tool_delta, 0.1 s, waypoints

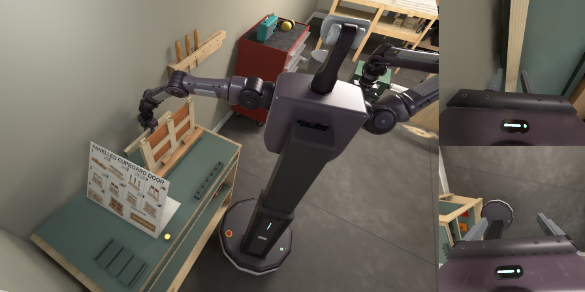R 729 720 923, 0 100 0, 96 0 -27, 110. L -375 1010 953, -11 99 6, 87 13 -48, 39. Base. Camera 1050, 4 76 64, 100 -5 0

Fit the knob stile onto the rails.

R500501500500500500500 L500501501500500501461 B500500499
